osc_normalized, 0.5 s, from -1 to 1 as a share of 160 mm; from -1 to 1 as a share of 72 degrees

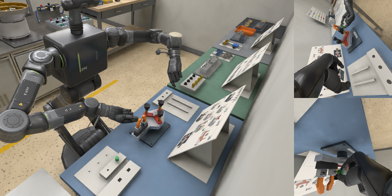R 466 -68 955, 89 38 24, 0 53 -85, 3, tips 15 34 125, 16 59 125, 6 45 63, -10 43 56, -22 41 51. L 489 262 1005, 41 11 -91, -26 97 0, 29, tips 15 -16 125, 15 -77 125, 7 -43 74, -10 -40 66, -22 -39 59. Base. Camera 847 -593 1613, -42 66 -63, 81 58 7

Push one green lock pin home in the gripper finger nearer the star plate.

[0.070, -0.001, 0.002, 0.000, 0.000, 0.000, 1.00, 0.000, 0.000, 0.000, 0.000, 0.000, 0.000, 0.000, 0.000, 0.000, 0.000, 0.000, 0.000, 0.000, 0.000, 0.000, 0.000, 0.000, 0.000, 0.000, 0.000, 0.000, 0.38, 0.000, 0.000, 0.000, 0.000, 0.000, 0.000, 0.000, 0.000, 0.000, 0.000, 0.000, 0.000, 0.000, 0.000, 0.000, 0.000, 0.000, 0.000]
